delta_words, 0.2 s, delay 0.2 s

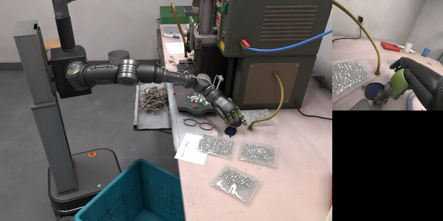R 297 661 952, 50 87 2, 41 -22 -88, 61, tips 16 -2 113, 17 100 109, 7 50 71, -13 46 64, -26 44 58. Camera 1488, 0 54 84, 100 0 0

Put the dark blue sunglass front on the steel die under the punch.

R left 20 up 5 near 12 tipaway 2 ccw 6 tipleft 6 close 17t501513494i500489497m500500500r500500500l500500500
